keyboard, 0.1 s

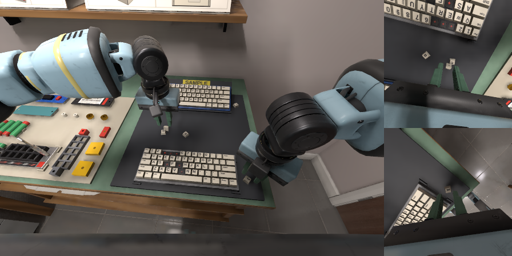R 161 372 138, 0 100 -1, 73 -1 -68, 25. L -91 352 307, 0 100 1, -100 0 9, 25. Base. Head 0 51. Camera 430, 0 78 62, 100 0 0

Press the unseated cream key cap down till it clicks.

L> a3 w11
